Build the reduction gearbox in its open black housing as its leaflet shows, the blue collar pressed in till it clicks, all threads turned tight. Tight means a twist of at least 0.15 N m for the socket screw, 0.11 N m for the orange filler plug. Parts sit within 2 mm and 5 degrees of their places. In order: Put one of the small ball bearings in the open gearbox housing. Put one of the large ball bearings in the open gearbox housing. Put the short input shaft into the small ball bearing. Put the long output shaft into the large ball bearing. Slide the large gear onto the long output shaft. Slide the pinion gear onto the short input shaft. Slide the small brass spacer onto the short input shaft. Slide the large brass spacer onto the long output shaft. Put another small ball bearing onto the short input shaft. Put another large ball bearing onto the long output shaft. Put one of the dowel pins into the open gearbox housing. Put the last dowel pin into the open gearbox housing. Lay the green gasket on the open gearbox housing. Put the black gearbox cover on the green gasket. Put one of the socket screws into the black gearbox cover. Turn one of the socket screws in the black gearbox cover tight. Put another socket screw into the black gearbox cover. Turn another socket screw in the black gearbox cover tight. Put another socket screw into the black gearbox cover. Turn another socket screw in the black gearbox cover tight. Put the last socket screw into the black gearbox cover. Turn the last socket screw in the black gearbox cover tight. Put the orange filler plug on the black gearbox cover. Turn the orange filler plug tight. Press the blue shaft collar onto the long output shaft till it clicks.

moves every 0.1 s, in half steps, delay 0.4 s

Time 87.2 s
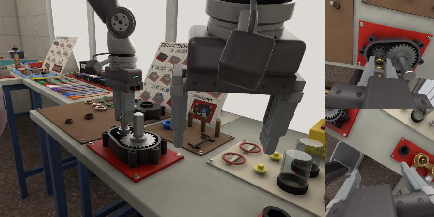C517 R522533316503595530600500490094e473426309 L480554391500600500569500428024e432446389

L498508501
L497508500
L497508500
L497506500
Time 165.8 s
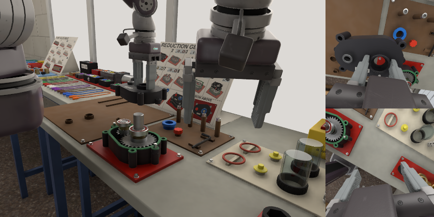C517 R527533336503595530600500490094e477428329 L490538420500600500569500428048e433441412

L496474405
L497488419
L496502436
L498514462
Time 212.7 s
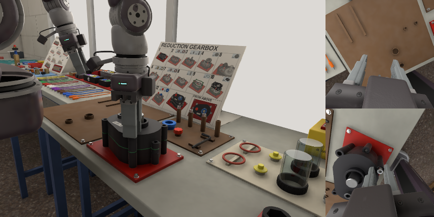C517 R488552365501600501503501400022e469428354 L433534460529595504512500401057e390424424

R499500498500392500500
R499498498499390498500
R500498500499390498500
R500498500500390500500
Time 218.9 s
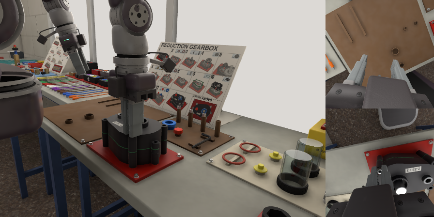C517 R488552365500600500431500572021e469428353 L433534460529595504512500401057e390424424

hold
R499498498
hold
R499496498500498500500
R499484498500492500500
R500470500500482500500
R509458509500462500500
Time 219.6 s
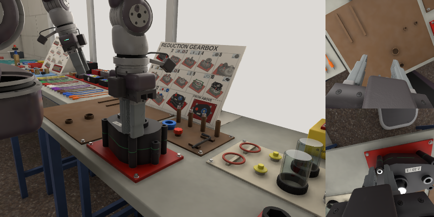C517 R488552365500600500431500572021e469428354 L433534460529595504512500401057e390424424

R517456520500442500506
R529466534500432500500
R537482542500430500500
R542492549500430500500
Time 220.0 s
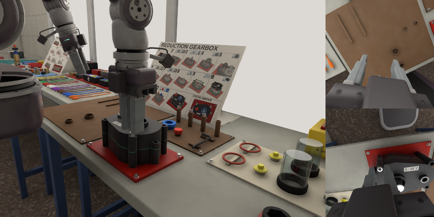C517 R489548366500600500423500564021e464425351 L433534460529595504512500401057e390424424

R542496549500432500500
R544496548500430500500
R542498546500430500500
R541498547502430499500
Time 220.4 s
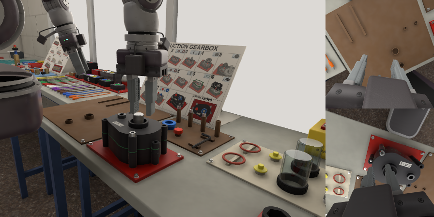C517 R496542374500600500402500518027e466425354 L433534460529595504512500401057e390424424

R541498547502430499500
R541498547500432500500
R541498547500432500500
R541498547502430499500
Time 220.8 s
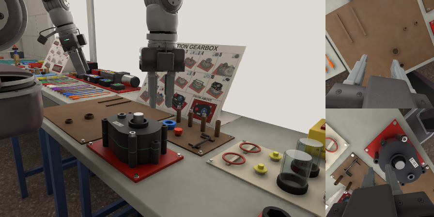C517 R505541385500600499407499464027e472429360 L433534460529595504512500401057e390424424

R541496547502430499500
R540496545502432499500
R542498546502430499500
R542498546500430500500
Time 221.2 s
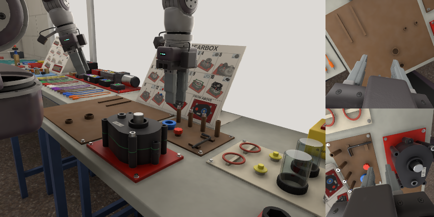C517 R515541396500600499437499422027e478434367 L433534460529595504512500401057e390424424

R541498547500432500500
R541502547502432499500
R540506545502430499500
R535518539500432497500
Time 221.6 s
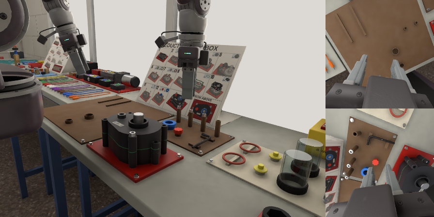C517 R524541406500600500487500401027e484440373 L433534460529595504512500401057e390424424

R529530534500434497500
R516536518500444500500
R505532504500460500500
R499518498502480499500
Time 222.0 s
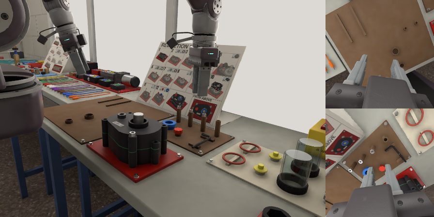C517 R533543417500600500539500408027e489449379 L433534460529595504512500401057e390424424

R499502498502494499500
hold
R499498498
R499502498
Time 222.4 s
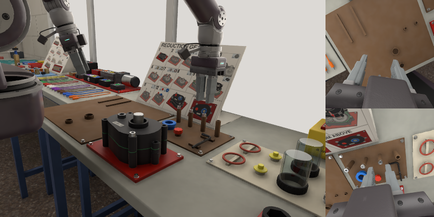C517 R537550420500600499569500428027e492455382 L433534460529595504512500401057e390424424

R499510498
R500520497
R500528497
R502534499
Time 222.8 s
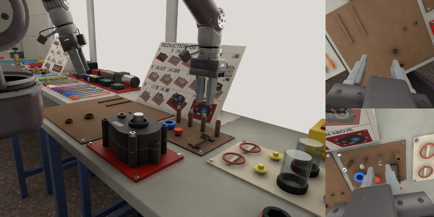C517 R537550420500600500570500429027e492455382 L433534460529595504512500401057e390424424

R500532500
R499524498
R499510498
hold
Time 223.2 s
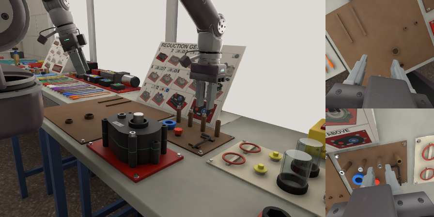C517 R537555420500600500570500429027e494459383 L433534460529595504512500401057e390424424

hold
R497498500500500500473
hold
R499498498
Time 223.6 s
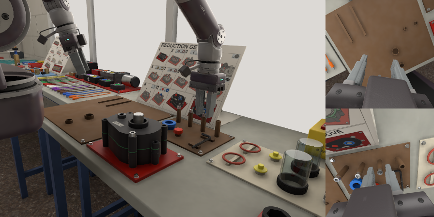C517 R537560420500600500570500429027e494461383 L433534460529595504512500401057e390424424

hold
hold
hold
R499488498
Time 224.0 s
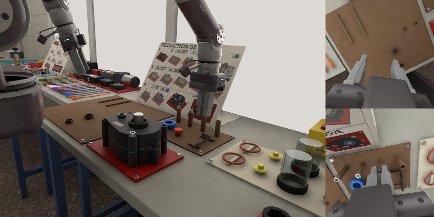C517 R537560420500600500570500429012e494461383 L433534460529595504512500401057e390424424

R499476498
R497464500
R496452498
R498438497
R493428497
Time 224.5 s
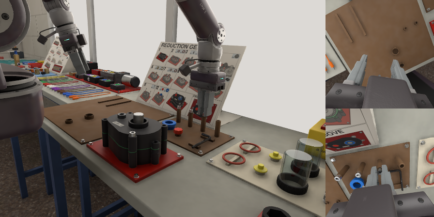C517 R537558420500600500570500429012e494460383 L433534460529595504512500401057e390424424

R467432489
R439444480
R417462473
R406480471
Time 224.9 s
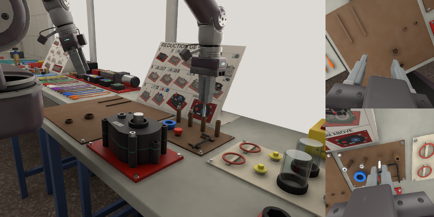C517 R537545420500600500570500429012e491452381 L433534460529595504512500401057e390424424

R400488470
R399490469
R399490469
R399490469
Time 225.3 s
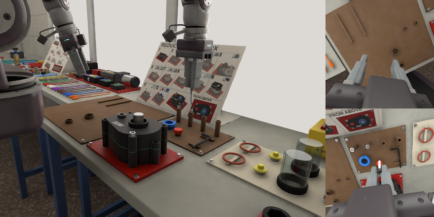C517 R520536415501600500570500429012e479438375 L433534460529596504512500401057e390424424

R405492469
R411496472
R428506478
R446518482
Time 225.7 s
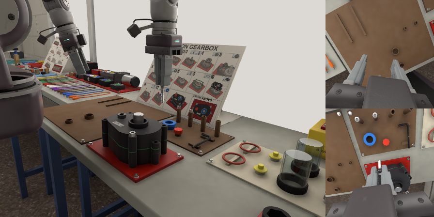C517 R499534409501600500570499429012e466429368 L433534460529596504512500401057e390424424

R467526489
R487526495
R496514498
hold
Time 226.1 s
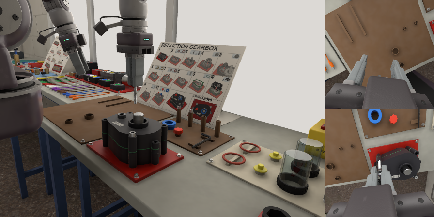C517 R483535404501600500570499429012e458425365 L433534460529595504512500401057e390424424

hold
R500500497
R500502497
R503506498
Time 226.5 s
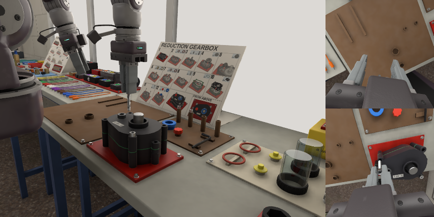C517 R482539403500600500570500429012e458427366 L433534460529595504512500401057e390424424

R503508498
R502508499
R499506498
R499506498500492500500
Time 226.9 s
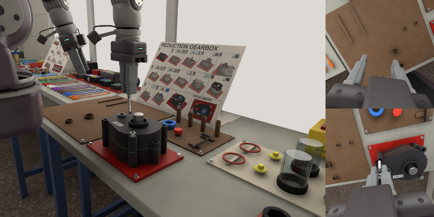C517 R482540403500600500570500429012e459427367 L433534460529595504512500401057e390424424

R499508498500456500500
R499510498500418500500
R499510498500400500500
R497510500500396500500
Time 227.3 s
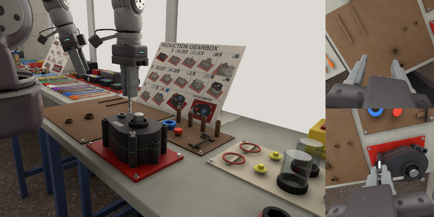C517 R482542403500600499572500430012e460428368 L433534460529595504512500401057e390424424

R497510500500396500500
R499510498500398500500
R498508497500398500500
R499508498500398500500
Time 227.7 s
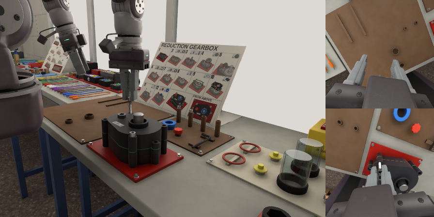C517 R482544403500600499600500493012e461429369 L433534460529595504512500401057e390424424

R499510498500398500500
R500510497500398500500
R500510497500396500500
R498510497500396500500
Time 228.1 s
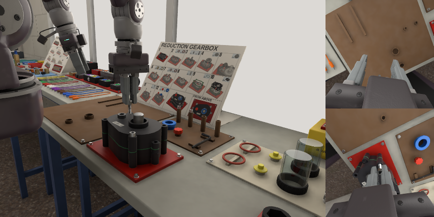C517 R482547403500600499575500566012e462430371 L433534460529595504512500401057e390424424

R498510497502396499500
R499508498502396499500
R499508498500398500500
R499508498500404500500
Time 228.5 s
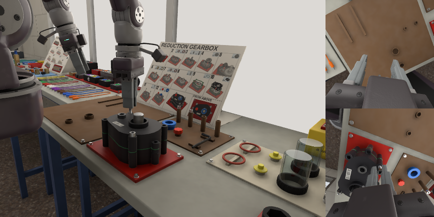C517 R482549403500600499506501600012e463432372 L433534460529595504512500401057e390424424

R500504500500440500500e506502508
R499504498
hold
R500500500
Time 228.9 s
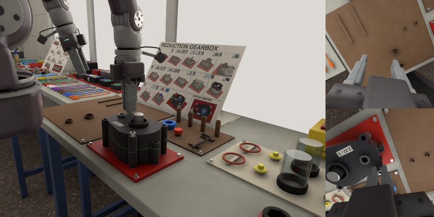C517 R482551403500600500435500576012e463433373 L433534460529595504512500401057e390424424

hold
hold
hold
hold
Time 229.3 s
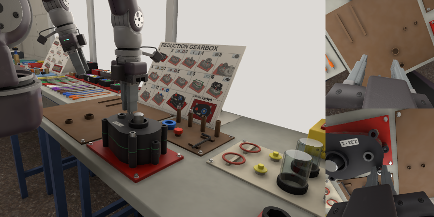C517 R482551403500600500428500570012e464432374 L433534460529595504512500401057e390424424

hold
R500500500502548499500
R500502500502594499500
R500502500501610502500
R500502500501610502500
R500502500500610500500
R500502500502612499500
